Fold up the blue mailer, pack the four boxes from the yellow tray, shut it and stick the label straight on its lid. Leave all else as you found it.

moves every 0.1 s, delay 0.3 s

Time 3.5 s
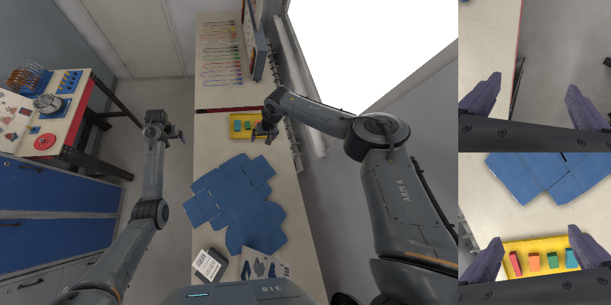C568 R547680341500600500400500492094e588578289 L431683336500600500400500492094e441635246 E496567

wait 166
R492510482501496500492
R484521464502491501500
R481526456503490501500
R481524458503490501500
R480524459503490501500e507510495
R481525458503490501500
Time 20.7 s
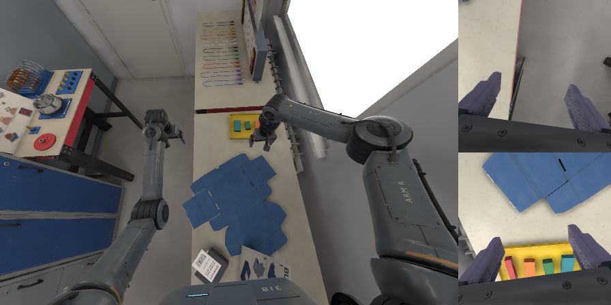C568 R544685333499600501401500485094e591581287 L431683336500600500400500492094e441635246 E496567

R481524458503490501500
R481524458502490501500
R480524458502490502500
R481525458503490501500e492517497
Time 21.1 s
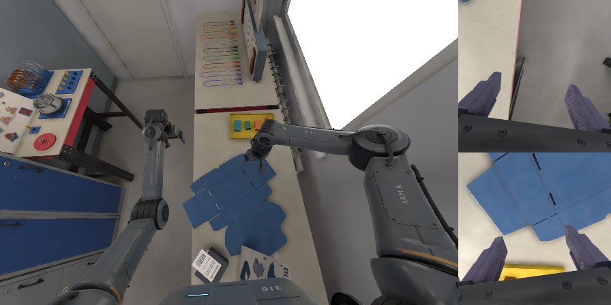C568 R536695315498600506405500470086e594586285 L431683336500600500400500492094e441635246 E496567

R482525460503491501500e488517497
R482525464502492501500e485520496
R485528473499494499500e480521496
R487530484496497498500e476521496
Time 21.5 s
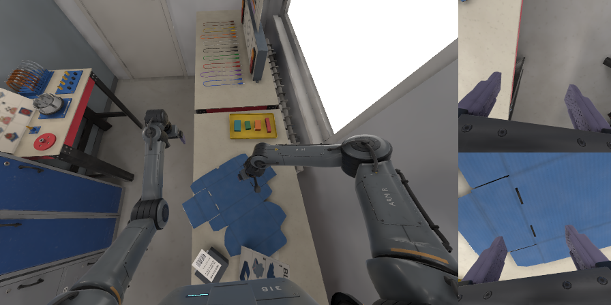C568 R528706296495599510410500456086e592595283 L431683336500600500400500492094e441635246 E496567

R491527493496499498500e480517496
R496522497
R499516498499500499500
R500511500
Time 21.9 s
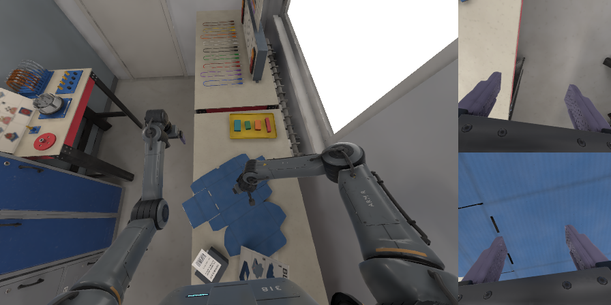C568 R521719284495600508414500448086e584604281 L431683336500600500400500492094e441634246 E496567

R499507501
R500505500
R500503500
hold
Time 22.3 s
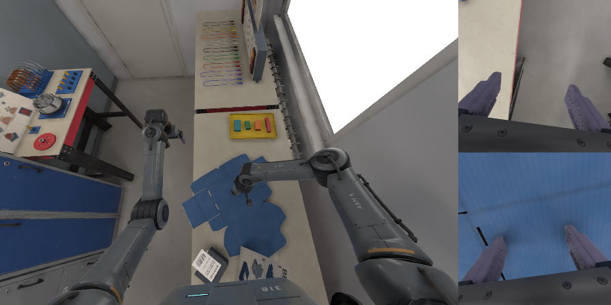C568 R520726283497600506415500448086e579608280 L431683336500600500400500492094e441635246 E496567

R500500500
hold
hold
R500502500
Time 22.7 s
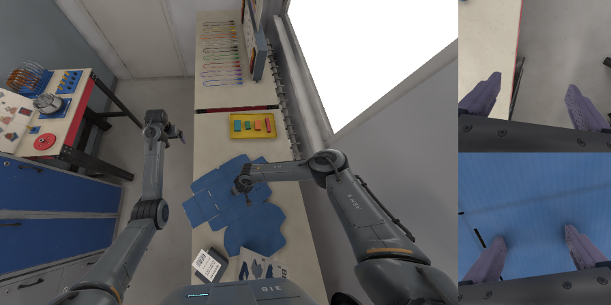C568 R520728283497600506415500448086e579609279 L431683336500600500400500492094e441635246 E496567

R500503500
R500502500
hold
hold
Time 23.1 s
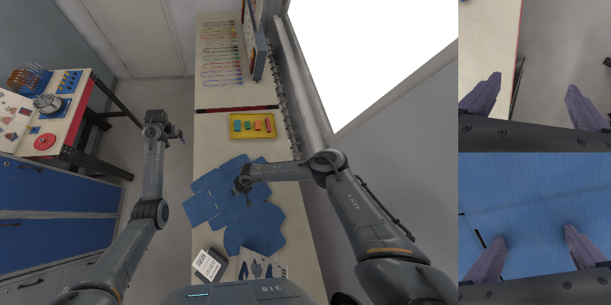C568 R520728283497600506415500448086e579609279 L431683336500600500400500492094e441635246 E496567

hold
hold
hold
hold
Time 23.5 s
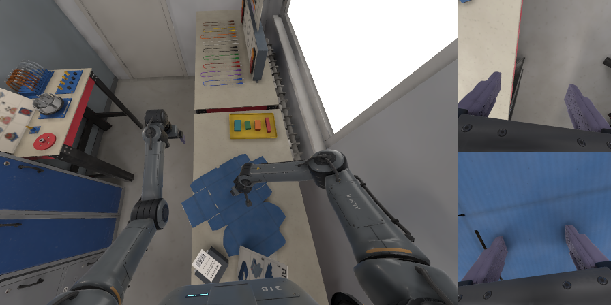C568 R520728283497600506415501448086e578610279 L431683336500600500400500492094e441635246 E496567

hold
hold
R500502500
R500504500
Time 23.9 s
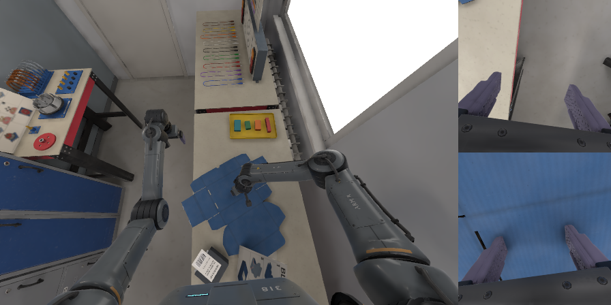C568 R520729283497600506415501448086e578610279 L431683336500600500400500492094e441635246 E496567

R500505500
R500505500
hold
hold
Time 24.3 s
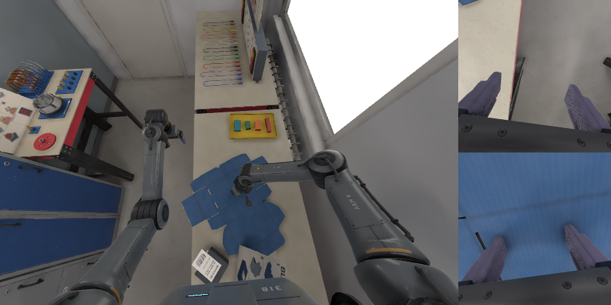C568 R520729283497600506415501448086e578610279 L431683336500600500400500492094e441635246 E496567

hold
hold
hold
hold
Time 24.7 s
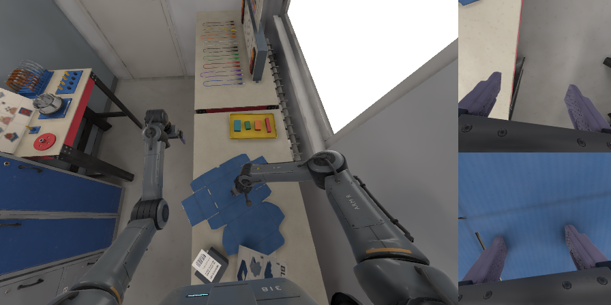C567 R513731285497600505415500448086e571612280 L424684338500600500400500492094e433636248 E496567

hold
hold
hold
hold
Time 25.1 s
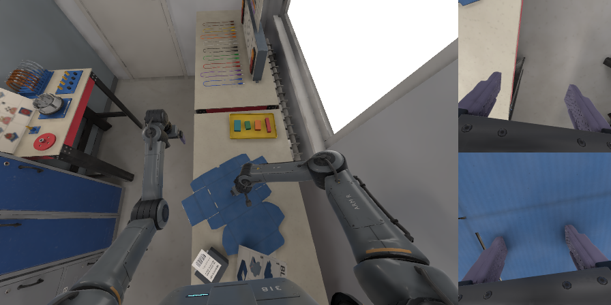C568 R520729283497600505415500448086e578610279 L431683336500600500400500492094e441635246 E496567

hold
hold
hold
hold
hold
